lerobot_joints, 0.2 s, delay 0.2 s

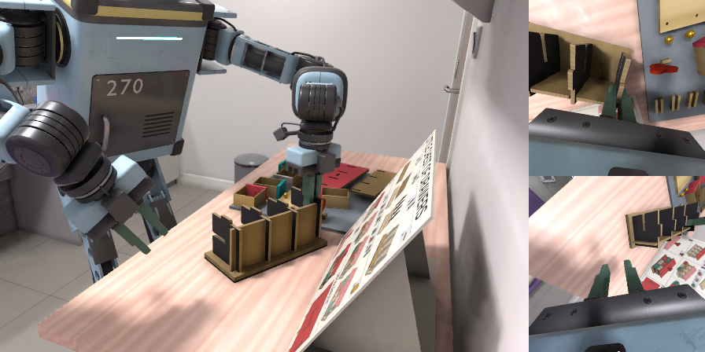R joints 91 57 -78 91 -72 64 -149, 529 -251 125, 5 57 -82, 8 81 58, 26. L joints 96 21 -82 77 74 -88 47, 562 106 92, 1 0 -100, 14 99 0, 5. Torso joints 444. Base. Camera 1037 -540 426, -65 68 -33, 72 69 3
{"right_j1.pos": 91.3, "right_j2.pos": 56.7, "right_j3.pos": -78.3, "right_j4.pos": 90.9, "right_j5.pos": -71.5, "right_j6.pos": 63.9, "right_j7.pos": -149.3, "right_grip.pos": 24, "left_j1.pos": 96.1, "left_j2.pos": 20.6, "left_j3.pos": -82.0, "left_j4.pos": 76.8, "left_j5.pos": 74.5, "left_j6.pos": -88.4, "left_j7.pos": 47.5, "left_grip.pos": 5, "t1.pos": 444.2, "forward.pos": 0.0, "left.pos": 0.0, "turn_left.pos": 0.0}

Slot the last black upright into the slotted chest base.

{"right_j1.pos": 91.2, "right_j2.pos": 56.5, "right_j3.pos": -78.3, "right_j4.pos": 90.6, "right_j5.pos": -71.5, "right_j6.pos": 63.9, "right_j7.pos": -149.5, "right_grip.pos": 24, "left_j1.pos": 95.0, "left_j2.pos": 20.2, "left_j3.pos": -83.7, "left_j4.pos": 75.0, "left_j5.pos": 74.3, "left_j6.pos": -85.9, "left_j7.pos": 46.6, "left_grip.pos": 0, "t1.pos": 445.0, "forward.pos": -0.1, "left.pos": -0.1, "turn_left.pos": 0.0}
